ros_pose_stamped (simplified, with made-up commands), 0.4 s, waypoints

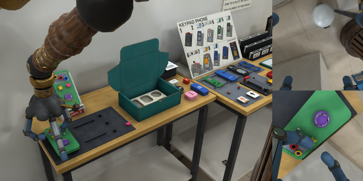R 655 -3 892, 3 6 -100, 43 90 7, 28, tips 0 -24 162, 143 0 160, 0 24 163, -144 0 159. L 730 242 1122, 0 0 -100, 0 -100 0, 195, tips 0 110 179, 110 0 179, 0 -110 179, -110 0 179. Camera 3 489 1552, 43 -73 -52, -86 -50 0
right_pose: {position: {x: 0.6554, y: -0.0035, z: 0.8924}, orientation: {x: 0.220, y: 0.975, z: 0.035, w: 0.007}}
right_gripper: {position: 0.0281}
right_thumb: {thumb_x: 0.0000, thumb_y: -0.0240, thumb_z: 0.1623}
right_index: {index_x: 0.1432, index_y: 0.0000, index_z: 0.1601}
right_middle: {middle_x: 0.0001, middle_y: 0.0236, middle_z: 0.1628}
right_ring: {ring_x: -0.1440, ring_y: 0.0001, ring_z: 0.1594}
left_pose: {position: {x: 0.7298, y: 0.2420, z: 1.1224}, orientation: {x: -1.000, y: 0.000, z: 0.001, w: 0.000}}
left_gripper: {position: 0.1954}
left_thumb: {thumb_x: 0.0000, thumb_y: 0.1097, thumb_z: 0.1788}
left_index: {index_x: 0.1098, index_y: 0.0000, index_z: 0.1788}
left_middle: {middle_x: 0.0000, middle_y: -0.1098, middle_z: 0.1788}
left_ring: {ring_x: -0.1098, ring_y: 0.0000, ring_z: 0.1788}

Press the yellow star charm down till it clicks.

right_pose: {position: {x: 0.6593, y: 0.0027, z: 0.8831}, orientation: {x: 0.220, y: 0.975, z: 0.038, w: 0.007}}
right_gripper: {position: 0.0284}
right_thumb: {thumb_x: 0.0000, thumb_y: -0.0242, thumb_z: 0.1624}
right_index: {index_x: 0.1464, index_y: 0.0000, index_z: 0.1570}
right_middle: {middle_x: 0.0001, middle_y: 0.0239, middle_z: 0.1622}
right_ring: {ring_x: -0.1468, ring_y: 0.0001, ring_z: 0.1568}
left_pose: {position: {x: 0.7295, y: 0.2418, z: 1.1225}, orientation: {x: -1.000, y: 0.000, z: 0.000, w: 0.001}}
